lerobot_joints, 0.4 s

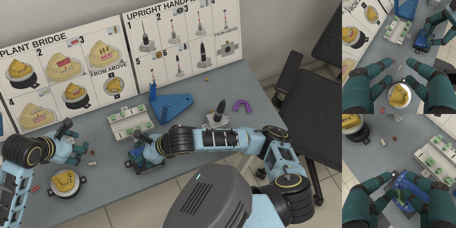R joints 44 30 -61 127 41 -84 118, 408 19 884, 35 41 -84, 76 -65 0, 24, tips 19 -20 131, 19 20 131, -19 14 133, -19 -14 133. L joints 35 53 -16 120 86 -92 71, 456 188 996, 24 -52 -82, -91 -43 0, 24, tips 19 20 131, 19 -20 131, -19 -20 131, -19 20 131. Torso joints 649. Base. Camera -30 177 2032, 41 -23 -88, -40 -92 6
{"right_j1.pos": 43.6, "right_j2.pos": 29.6, "right_j3.pos": -61.0, "right_j4.pos": 126.6, "right_j5.pos": 41.5, "right_j6.pos": -84.0, "right_j7.pos": 118.0, "right_grip.pos": 21, "right_thumb_x.pos": 18.6, "right_thumb_y.pos": -20.1, "right_thumb_z.pos": 131.0, "right_index_x.pos": 18.6, "right_index_y.pos": 19.9, "right_index_z.pos": 131.0, "right_middle_x.pos": -18.6, "right_middle_y.pos": 14.1, "right_middle_z.pos": 132.9, "right_ring_x.pos": -18.6, "right_ring_y.pos": -13.6, "right_ring_z.pos": 132.7, "left_j1.pos": 35.2, "left_j2.pos": 53.3, "left_j3.pos": -16.4, "left_j4.pos": 120.2, "left_j5.pos": 86.1, "left_j6.pos": -91.6, "left_j7.pos": 70.9, "left_grip.pos": 22, "left_thumb_x.pos": 18.6, "left_thumb_y.pos": 20.3, "left_thumb_z.pos": 131.2, "left_index_x.pos": 18.6, "left_index_y.pos": -20.0, "left_index_z.pos": 131.2, "left_middle_x.pos": -18.6, "left_middle_y.pos": -20.0, "left_middle_z.pos": 131.2, "left_ring_x.pos": -18.6, "left_ring_y.pos": 20.0, "left_ring_z.pos": 131.2, "t1.pos": 648.6, "forward.pos": 0.0, "left.pos": 0.0, "turn_left.pos": 0.0}

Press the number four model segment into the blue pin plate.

{"right_j1.pos": 42.1, "right_j2.pos": 30.4, "right_j3.pos": -61.9, "right_j4.pos": 126.2, "right_j5.pos": 39.9, "right_j6.pos": -82.3, "right_j7.pos": 117.7, "right_grip.pos": 21, "right_thumb_x.pos": 18.6, "right_thumb_y.pos": -20.8, "right_thumb_z.pos": 131.0, "right_index_x.pos": 18.6, "right_index_y.pos": 20.1, "right_index_z.pos": 131.0, "right_middle_x.pos": -18.6, "right_middle_y.pos": 9.4, "right_middle_z.pos": 131.3, "right_ring_x.pos": -18.6, "right_ring_y.pos": -8.6, "right_ring_z.pos": 130.5, "left_j1.pos": 35.2, "left_j2.pos": 53.3, "left_j3.pos": -16.4, "left_j4.pos": 120.2, "left_j5.pos": 86.1, "left_j6.pos": -91.6, "left_j7.pos": 70.9, "left_grip.pos": 22, "left_thumb_x.pos": 18.6, "left_thumb_y.pos": 20.3, "left_thumb_z.pos": 131.5, "left_index_x.pos": 18.6, "left_index_y.pos": -20.3, "left_index_z.pos": 131.3, "left_middle_x.pos": -18.6, "left_middle_y.pos": -20.3, "left_middle_z.pos": 131.3, "left_ring_x.pos": -18.6, "left_ring_y.pos": 20.3, "left_ring_z.pos": 131.3, "t1.pos": 648.6, "forward.pos": 0.0, "left.pos": -0.1, "turn_left.pos": 0.0}
